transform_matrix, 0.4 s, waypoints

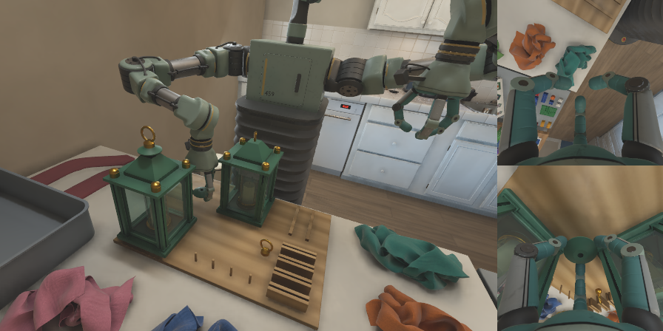R 445 -123 85, 1 0 -100, -44 90 0, 48, tips 0 -31 146, 28 16 146, -28 17 146. L 369 371 361, -1 0 -100, -56 -83 0, 29, tips 0 23 133, 19 -11 133, -20 -11 133. Base. Camera 963 186 530, -83 -27 -50, -36 93 9
right matrix: -0.899 -0.438 0.005 0.445 -0.438 0.899 0.002 -0.123 -0.006 0.000 -1.000 0.085; gripper: 0.048; thumb: 0.000 -0.031 0.146; index: 0.028 0.016 0.146; middle: -0.028 0.017 0.146
left matrix: 0.827 -0.563 -0.005 0.369 -0.563 -0.827 0.000 0.371 -0.004 0.003 -1.000 0.361; gripper: 0.029; thumb: 0.000 0.023 0.133; index: 0.019 -0.011 0.133; middle: -0.020 -0.011 0.133
base: 0.000 0.000 0.000

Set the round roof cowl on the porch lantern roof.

right matrix: -0.899 -0.438 0.003 0.440 -0.438 0.899 0.002 -0.125 -0.004 0.000 -1.000 0.246; gripper: 0.033; thumb: 0.000 -0.022 0.144; index: 0.017 0.010 0.143; middle: -0.017 0.010 0.143
left matrix: 0.827 -0.563 -0.005 0.369 -0.563 -0.827 0.000 0.370 -0.004 0.003 -1.000 0.361
